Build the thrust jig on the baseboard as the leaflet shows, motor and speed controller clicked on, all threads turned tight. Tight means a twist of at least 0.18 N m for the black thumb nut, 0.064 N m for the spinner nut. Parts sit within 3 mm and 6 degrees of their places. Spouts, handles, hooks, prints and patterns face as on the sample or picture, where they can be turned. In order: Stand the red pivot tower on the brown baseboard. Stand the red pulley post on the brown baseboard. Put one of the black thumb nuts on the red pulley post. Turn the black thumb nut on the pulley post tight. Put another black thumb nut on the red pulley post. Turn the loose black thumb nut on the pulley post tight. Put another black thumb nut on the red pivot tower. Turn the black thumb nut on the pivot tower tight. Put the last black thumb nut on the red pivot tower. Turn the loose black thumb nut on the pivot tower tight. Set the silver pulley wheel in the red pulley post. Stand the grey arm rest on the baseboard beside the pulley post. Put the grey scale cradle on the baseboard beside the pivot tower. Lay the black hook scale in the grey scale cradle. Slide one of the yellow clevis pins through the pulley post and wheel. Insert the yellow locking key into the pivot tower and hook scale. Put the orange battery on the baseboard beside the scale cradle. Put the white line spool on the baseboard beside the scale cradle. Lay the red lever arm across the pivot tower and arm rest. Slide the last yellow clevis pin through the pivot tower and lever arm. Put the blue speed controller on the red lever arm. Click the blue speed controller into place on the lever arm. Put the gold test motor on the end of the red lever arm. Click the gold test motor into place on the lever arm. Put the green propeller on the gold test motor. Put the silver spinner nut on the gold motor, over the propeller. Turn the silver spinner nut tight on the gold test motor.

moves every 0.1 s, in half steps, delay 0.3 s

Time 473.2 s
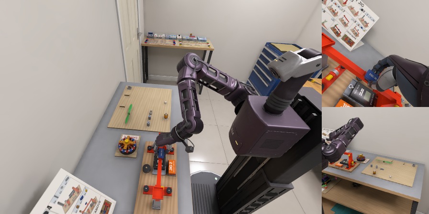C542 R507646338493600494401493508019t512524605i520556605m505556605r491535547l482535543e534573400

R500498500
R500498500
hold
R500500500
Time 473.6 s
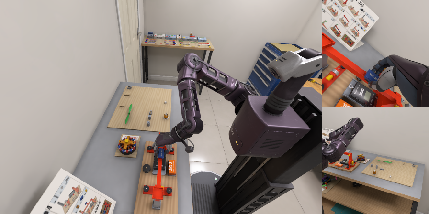C542 R507646338493600494401494508019t512524605i520556605m505556605r491536547l482535543e534573400

R500500498
R499500496t502513497m500495499
R501500496
R503500495
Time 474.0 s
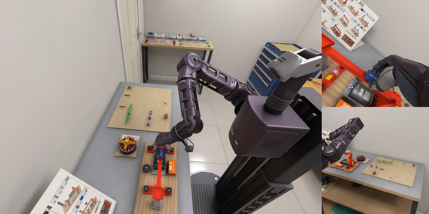C542 R507646339494600494400494508020t511524604i520556605m506556605r491536547l482535543e534573400

R505500497
R506500499
R504498501
R503498503
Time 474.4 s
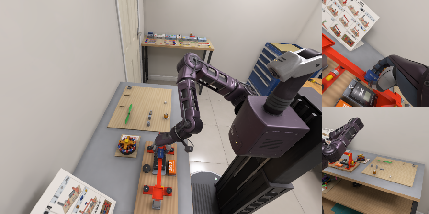C542 R507646338494600494400494508020t511524605i520556605m506557606r491536547l482535543e534573400

R500498502
hold
R501500496
R501506496t503513496i499492498m499494498
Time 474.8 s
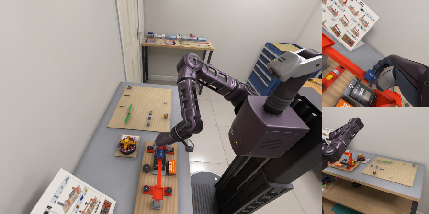C542 R507646339494600494400494508020t512525605i520556605m506557606r491536547l482535543e534573400

R501510496
hold
hold
hold
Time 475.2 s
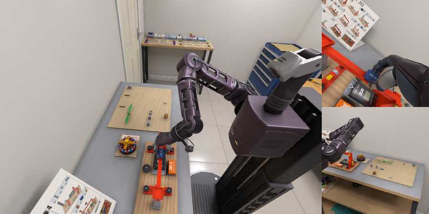C542 R507646338494600494400494508020t512525605i520556605m506557606r491536547l482535543e534573400

Rt501509498i499494499m500495499
Rt500503499i500498499m500498499
Rt500499500i500501500m500501500
Rt500497500i500503500m500503500
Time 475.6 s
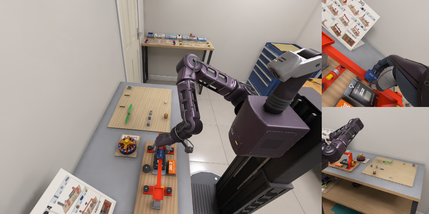C542 R507647338494600494400494508019t513525605i520557605m505557606r491536547l482535543e533574400

Rt500495500i500505500m500505500
Rt500493500i500505500m500505500r500500501l501498502
Rt500495500i500502500m500502500r500498505l500499502
Rr500499504l500499504
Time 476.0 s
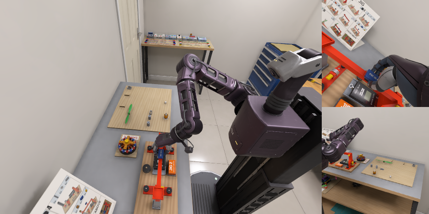C542 R507647338494600494400494508023t513523605i520558606m505559606r491536547l482535543e533574400

hold
Rr500500502
Rl500500501
Rr500500502l500500501
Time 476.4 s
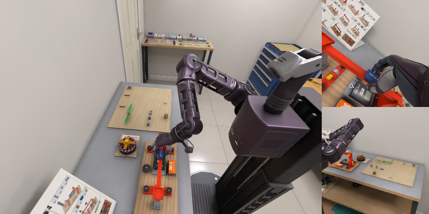C542 R507647338494600494400494508033t513517605i520562606m505562606r491534551l482534545e533574400

Rl500500501
Rr500500502l500500501
R502494500503500497500
R500482498510500491500l501500501
R499478496512500489500e511476485
R501484496508500492500
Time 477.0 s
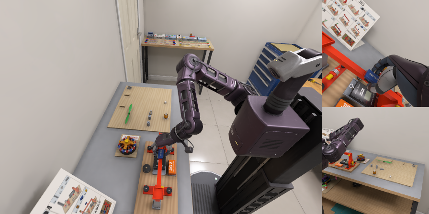C542 R507647338494600494400494508033t513517605i520562606m505562606r491534554l481534548e533574400

Rr500499501l500499501
hold
hold
Rt500506500i500494500m500494500
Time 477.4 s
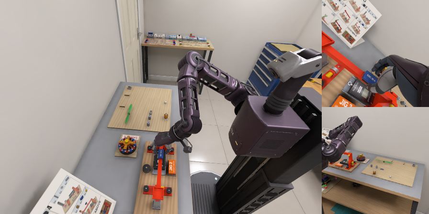C542 R507644338500600500400500508033t513517605i520562606m505562606r491534555l482534549e535570398

hold
Ri500494500m500494500
Rt500505500i500494500m500494500
Rt500504500i500494500m500494500
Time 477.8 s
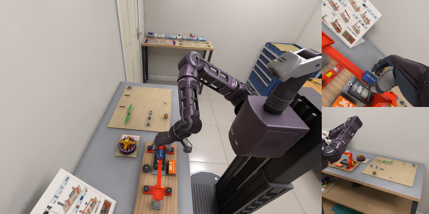C542 R507644338500600500400500508027t513519605i520559606m505559606r491533556l482533550e535570398

Rt500504500i500494500m500494500
Rt500505500i500495500m500495500
Rt500505500
Rt500502499m500498499
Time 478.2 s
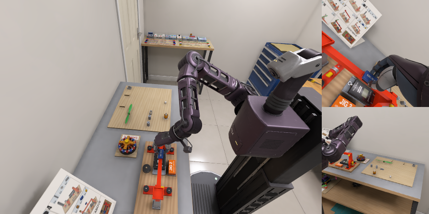C542 R507644338500600500400500508014t513525605i520552606m505552606r491533556l482533550e535570398

Rt500506498i499496499m500496498r500500499l501500499
R502502500t500502500i500499500m500499500l501500500
R502506500
R501506498
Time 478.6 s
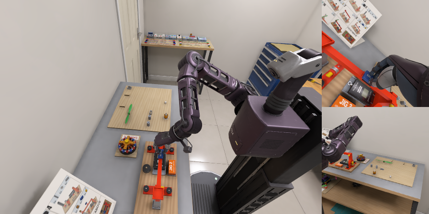C542 R507644338500600500400500508005t513530604i520548606m505547605r491533556l482533550e535570398

R501506498i500501500m500501500
Ri500502500
Rm500502500
hold
hold
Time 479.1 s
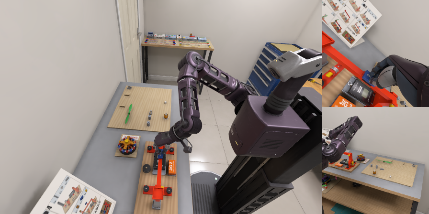C542 R507645338499600500400499508002t513531605i520546605m505546605r491533555l482533550e535570398

R502510500
R502514500i500502501m500501501
R502518500
R502524500
R500528500i501503501
R502530500
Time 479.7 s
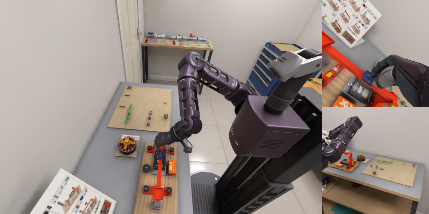C542 R507645338499600499400499508003t512531605i520546605m505547605r491533555l482533550e535571398

R502530500
Rt501502500
Ri501504502m501502502
Rt501502499i501505502
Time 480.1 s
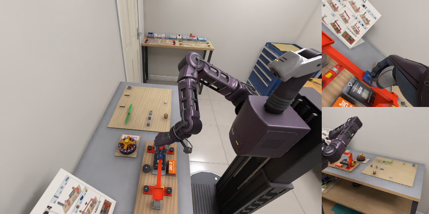C542 R507645338498600499400498508003t512530605i519546605m505546604r491533555l482533550e534571398

Rm500503502
R501526498t500502499m500503502
R502520500t500503499i501506502
R502514500
R502508500
R502502500i502506502m500503503
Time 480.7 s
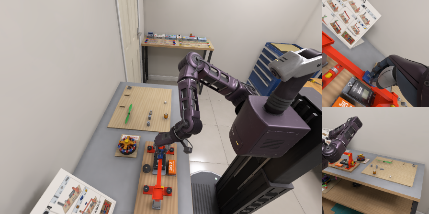C542 R507645338498600499400498508003t512530604i519546605m505546605r491533555l482533550e534571398

R501498498t500501500m500503502
R501496498t500499500
Rt500499501
Ri499497499m501500500
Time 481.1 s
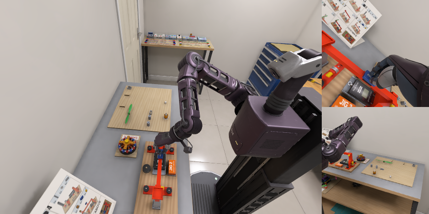C542 R507645338499600500400499508003t513533604i520549606m505548606r491533555l482533550e535571398

R502498500i499496499m500498499
Ri499496499
Rt500494500i499503499m500503499
Rt500485500i499513499m500514499
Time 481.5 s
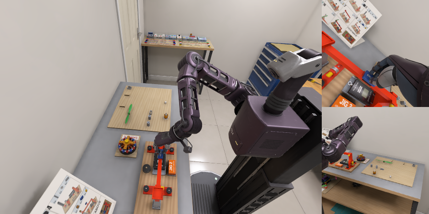C542 R507644338500600500400500508005t513532605i521550606m506549607r491533555l482533550e535571398

Ri500513500
hold
Rm500503500
hold
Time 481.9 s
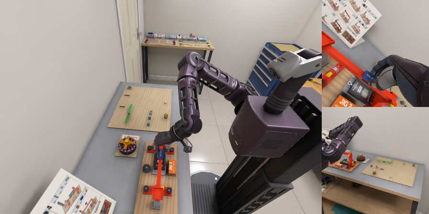C542 R507644338500600500400500508020t513523605i520556605m506556605r491533555l482533550e535571398

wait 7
R501504498
R500510498
R500514498
R502514500
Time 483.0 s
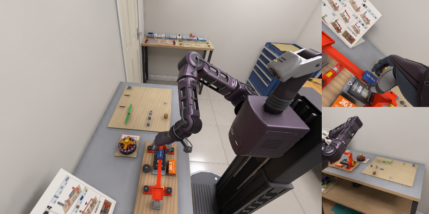C542 R507644338500600500400500508032t512517605i520561606m506562605r491533555l482533550e535571398

R502512500
R502512500
hold
hold
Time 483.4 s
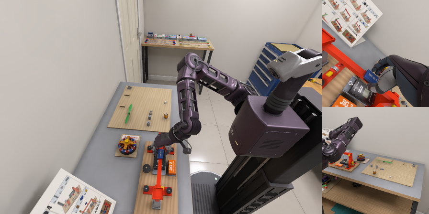C542 R507647338500600500400500508032t512517605i520561606m506562605r491533555l482533550e534572398

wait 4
Rt500507500i500494500m500495500
hold
Rt500507500i500494500m500495500
Rt500505500i500499500m500499500
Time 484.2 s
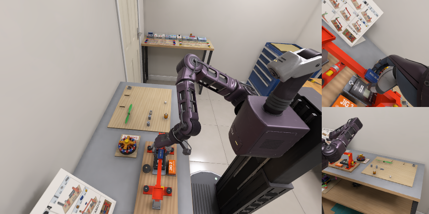C542 R507648339500600500400500508032t512517605i520561606m506562605r491533555l482533550e533573398

Rt500501499i499497499m500499499
Rt500505499i499494499m500496499
Rt501509497i499491498m499494498r500500498l500500498
Rt501512497i499491498m499493498
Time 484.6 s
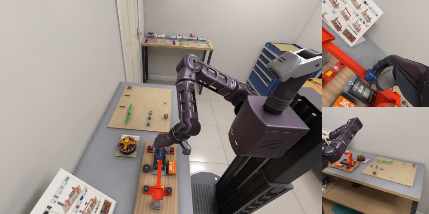C542 R507648339500600500400500508022t513524605i520558606m506558606r491533555l482533550e533573398

Rr500500497l501500498
Rl501500498
Rr500500498
R503498497r500500498l500500498
